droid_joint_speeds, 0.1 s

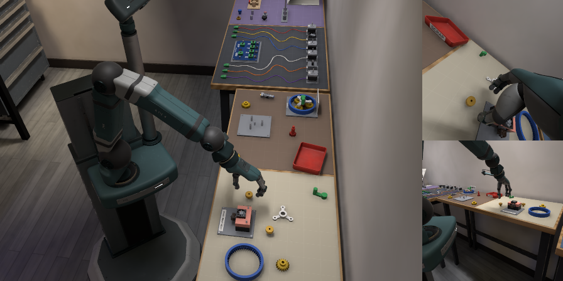R joints -40 4 119 22 0, 422 326 77, -2 -1 -100, 77 64 -2, 58, tips 15 10 125, 24 83 125, 6 84 125. Torso joints 490. Base. Camera 1146 -160 1117, -65 33 -68, 49 87 -5

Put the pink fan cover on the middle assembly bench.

[0.23, 0.11, -0.26, 0.28, -0.89, 0.40, 0.000, 0.000, 0.000, 0.000, 0.000, 0.000, 0.000, 0.000, 0.000, 0.000, 0.000, 0.000, 0.00]
